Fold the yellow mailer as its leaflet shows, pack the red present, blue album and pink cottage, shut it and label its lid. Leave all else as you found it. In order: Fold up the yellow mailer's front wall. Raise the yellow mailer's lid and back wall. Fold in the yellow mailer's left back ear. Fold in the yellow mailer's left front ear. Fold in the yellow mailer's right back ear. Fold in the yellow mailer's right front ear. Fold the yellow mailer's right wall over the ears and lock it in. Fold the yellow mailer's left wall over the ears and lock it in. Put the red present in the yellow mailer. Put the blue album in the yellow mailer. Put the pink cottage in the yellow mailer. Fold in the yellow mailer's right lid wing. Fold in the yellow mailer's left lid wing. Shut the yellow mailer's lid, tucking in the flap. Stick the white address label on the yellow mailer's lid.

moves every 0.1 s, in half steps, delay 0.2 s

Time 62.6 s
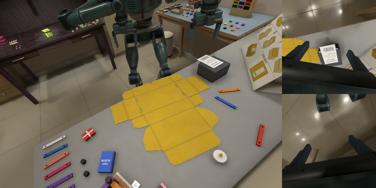C546 R464594449500600500600500510110e390548451 L567586416500600500600500509110e609541478

hold
B501499501
B505495503
B510490506
B515485509
B520481512
B524477515
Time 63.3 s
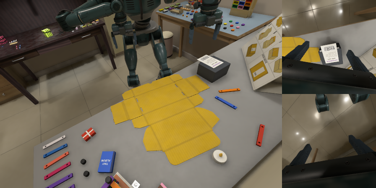C546 R462593445500600500599500512110e388548445 L565586413500600500599500511110e606541475

B527474517
B530471519
B533468521
B536466523
B537465523
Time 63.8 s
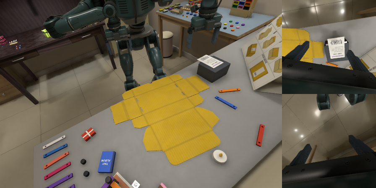C546 R454593423500600500598500519110e381548421 L559586400500600500598500518110e597541466

B537465523
B537465523
B537465523
B535467522
B533469521
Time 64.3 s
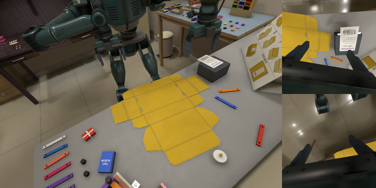C546 R447594398500600500596500528110e374548389 L554586384500600500596500527110e585541453

B530471519
B527474517
B523477514
B519481512
B515486509
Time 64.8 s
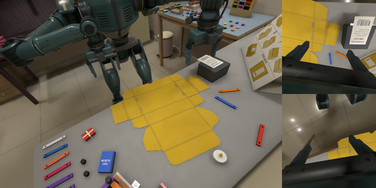C546 R444594380500600500594500534110e371549364 L551586373500600500594500533110e577541443

B510491506
B505495503
hold
hold
hold
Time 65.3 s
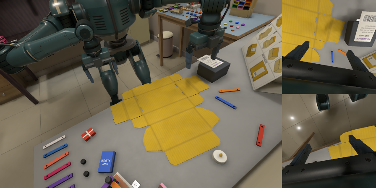C546 R442594374500600500593500536110e370549356 L550586369500600500594500535110e575541439

hold
R500500500503502500500
R504500505514516501500
R509500508528532502500
R515498511542546503500
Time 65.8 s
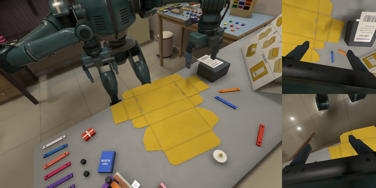C546 R443593374499600505595499531110e371549357 L550586369500600500594500535110e575541439

R517496514549554505500
R522496513553558506500
R525494513553560506500
R528492510553558509500
R531492508553558512500
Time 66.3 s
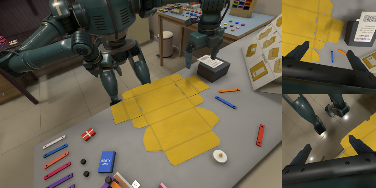C546 R449592378510585552597504474110e370555358 L550586369500600500594500535110e575541439

R534492505553558515500e491520508
R534492502553558515500e487518509
R537492500554558516500
R538492498553556518500
R540492494554556519500
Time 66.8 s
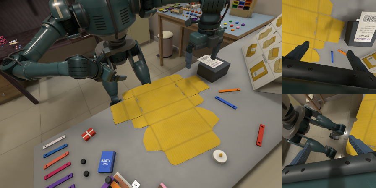C546 R458590379533557575571537440110e368561360 L550586369500600500594500535110e575541439

R540492491557556519500
R543494489557554519500
R543496486557552522500
R541498483559550522500
R542498482559550522500e485512513
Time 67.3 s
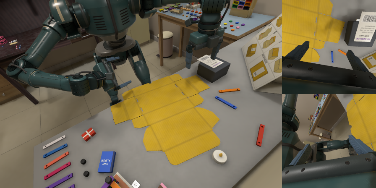C546 R470588376567524570523583450110e364568364 L550586369500600500594500535110e575541439

R544498480558550524500e487504509
R544498480558548524500
R543500479559548522500
R540502479555546521500
R524502487533528514500
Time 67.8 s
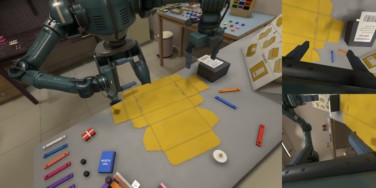C546 R481587371589510545491600496110e362570366 L550586369500600500594500535110e575541439

R507500496
R500500500501502502500
R500500500500500500500
hold
R504500499500502500500
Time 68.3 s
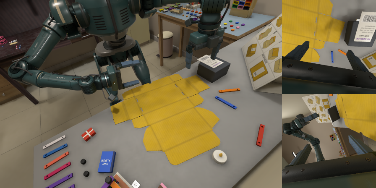C546 R484587369593510535485598513110e361570366 L550586369500600500594500535110e575541439

R510498496503508500500
R518496490508514501500
R525496483514520504500
R531498478518526505500
R534500475521532506500
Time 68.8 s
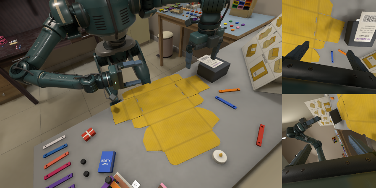C546 R488587367596509527485597520110e363571366 L550586369500600500594500535110e575541439

R533502474524536506500
R529508469526540509500
R522514470528540510500
R513518470526540509500
R507520475525540510500
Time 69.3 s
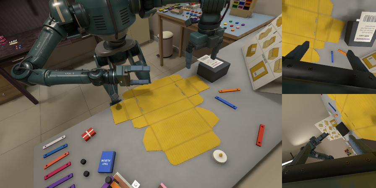C546 R497588360599514496490588547110e368569362 L550586369500600500594500535110e575541439

R500522479522536510500
R496522483519532510500
R491522487516528510500e514500495
R492516491511522506500e512498495
R495510494507514505500
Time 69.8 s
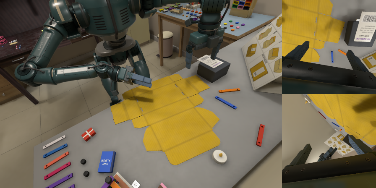C546 R497594354591527469501575566110e373570361 L550586369500600500594500535110e575541439

R496506498
hold
hold
hold
R503504495514508504500 L488508505500512497460
R505510490532518506500 L474518510499528493460
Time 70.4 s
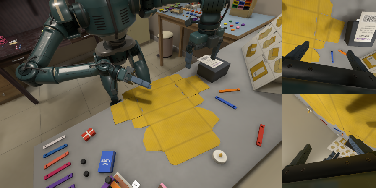C546 R496596354588530464503573568110e374570361 L550586369500600500594500535110e575541439

R506516489546524510500 L462528514498540491460
R506522489556530515500 L452532518499548490460
R506522489560536520500e551468479 L446536520499554490460
R503522492561540521500e554472482 L445538522499558490461
R502522493558544524500e558480487 L443538523499560490500
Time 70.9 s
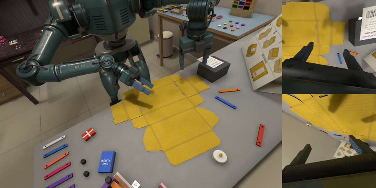C546 R498601351574556463517538591110e384564356 L539593373508600498600492496074e574544438

R500522497556548525500e566482490 L442538524498562491500
R499518498552552526500 L443536526498560494500
R496516501549554529500 L441536527499560496500
R495516504546556529500 L443536526500560497500
R495518504542558530500 L443536526500560497500e490512485
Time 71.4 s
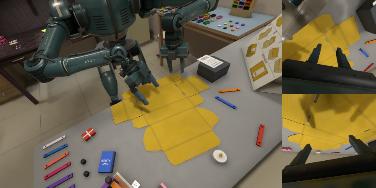C546 R498606349544585472551502586110e401560354 L525603379512599490584485447044e573548436

R494524505538558531500 L444534527500556497500e494508487
R494530505532556531500 L451532526499552498500
R495532507525548526500 L460530521500544500500
R497526505517536520500 L469526516500532500500
R497516503509520511500 L484514509500518500500
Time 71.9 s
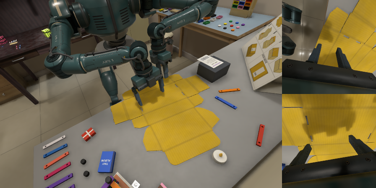C546 R496612351507600494589496546110e419561358 L510612387508598484544482412044e571552433

hold
hold
R500500500500500500500
hold
R500502500 L500504500
R502520499 L500518500
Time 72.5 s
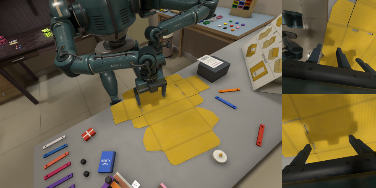C546 R496615351500600500594500534110e422562359 L507615388506598484534483407044e570553432

R503536497 L498530501
R503534497 L498522501
R502526499
R499524498e498504501
R497530500
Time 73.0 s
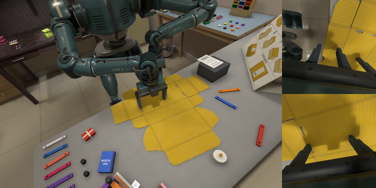C546 R497621351501600500594499534109e422565360 L507619389506598483534482408044e570555432

R497530500
L502502499
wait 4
L503500497
L505500496
hold
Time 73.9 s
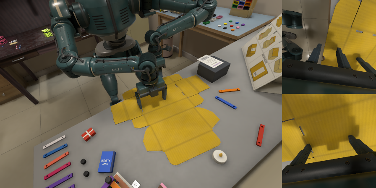C546 R497621351501600500594499534109e422564360 L507619389506598483534482408044e570555432

L500502497
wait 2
R499526498
R496520498 L500502497
R482520492 L485500492
R467520486 L467498486
R452520481 L459498483
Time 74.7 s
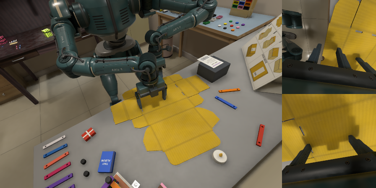C546 R497621351501600500594499534109e421564360 L507619388506598484534482408044e569556431

R449520481 L459500483
R450520482 L460500485
R450520482 L457498484e469500461
R449520481 L459498483e467498462
R449520481 L463498485
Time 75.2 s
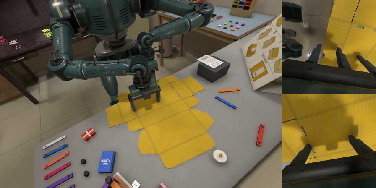C546 R487621347502600500594499534110e411565357 L495619384506598484534483408044e561557420

R450520482 L476500491
R454520484
R467520489
R479520494
hold
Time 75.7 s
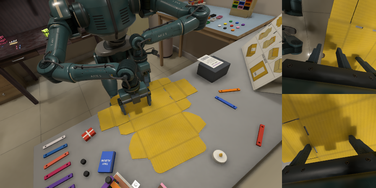C546 R477621343502600500594499534110e402565356 L489618382506598483534482408044e557557416

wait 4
L499502498
hold
hold
hold
R493528501 L502510499496498498500
R495536504 L504520499493496498500
R495538504 L504524499493496498500
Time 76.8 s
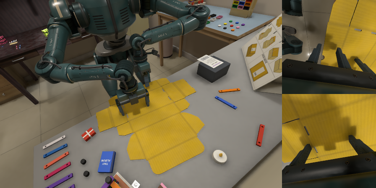C546 R477621343502600500594499534110e402565356 L489618382506598483534482408044e556558416

L505524496492496497500
L506514489495498497500
L510502481
L510494478496500498500
L508484482493500498500
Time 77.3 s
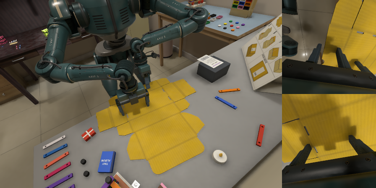C546 R477621343502600499594499534110e402565356 L490623381509597477536475410043e556560416

L507472481492500497500
L509464476492498497500
L511460464
L518460450494498500500
L521466439489500496500
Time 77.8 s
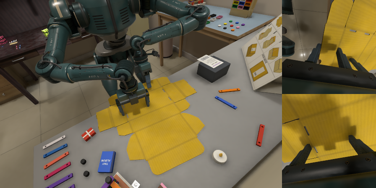C546 R477621343502600499594499533110e402565356 L492617378511596473535471411046e557556416

L524474436482498495500
L524486442474498491500
L522496446467498486500e499492496
L522512449467498486500
L519526457472500490500
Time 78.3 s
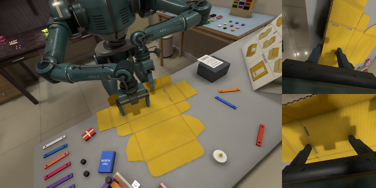C546 R477621343502600499594499533109e402565356 L496610365516590459533456416045e557552415

L513524475483500493500
L508514491
L506510495
hold
hold
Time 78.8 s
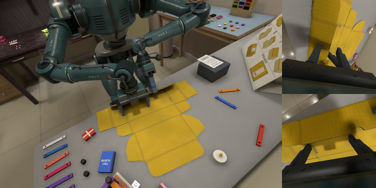C546 R477621343502600498594499533109e402565356 L498612359521581445530441425043e557554415

hold
L508494512507498499500
L515476529514496504500
L539458538516488512500
L558452537514476519500
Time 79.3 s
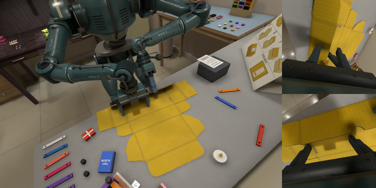C546 R477621343502600499594499533109e402565356 L499611361521583448531444423044e558553416

L558464524508462525500
L551484506505452527500
L542500482503448524500
L538506461498448523500e500504503
L535508449497446521500
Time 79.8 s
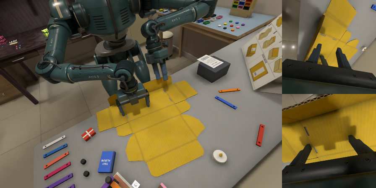C546 R477621343502600499594499533109e402565356 L512602367516591461565461434044e568551428

L537510439496444520500
L536514432496446520500
L538512427494448521500
L541514422493446519500
L542518418493446519500
